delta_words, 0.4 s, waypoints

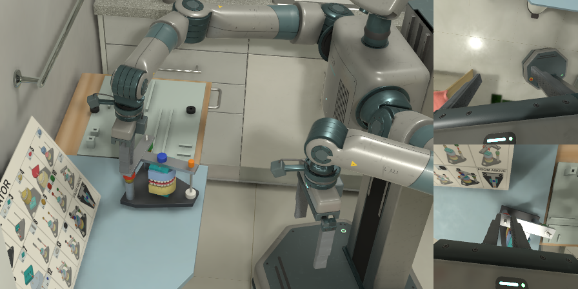R -195 1184 1294, -8 100 2, 17 0 99, 25. L 224 1065 954, 0 100 0, -19 0 98, 128. Base. Camera 1319, 2 65 76, 100 -3 0

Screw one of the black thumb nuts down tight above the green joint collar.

R right 15 up 52 away 40 tipaway 0 open 1 L near 1 tipaway 0 B500500500
